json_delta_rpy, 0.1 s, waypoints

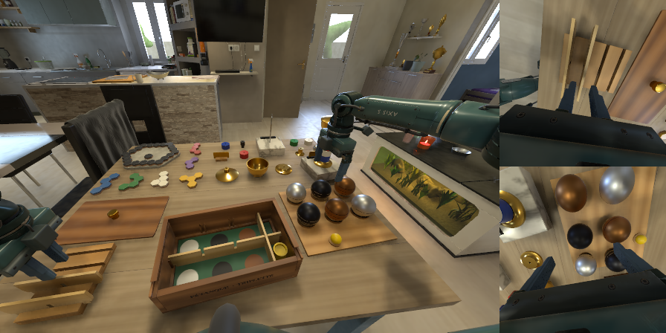R 560 -326 151, 0 0 -100, -99 -12 0, 110. L 340 384 105, 0 0 -100, 100 4 0, 26. Base. Camera 117 -10 485, 82 -9 -57, -11 -99 0

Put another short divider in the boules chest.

{"right": {"position": {"x": 0.4, "y": 0.0, "z": -0.3}, "rotation": {"roll": 0.0, "pitch": 0.1, "yaw": 0.4}}, "left": {"position": {"x": 0.4, "y": -0.1, "z": -43.7}}, "base": {"forward": 0.0, "left": -0.2, "turn_left": 0.0}}
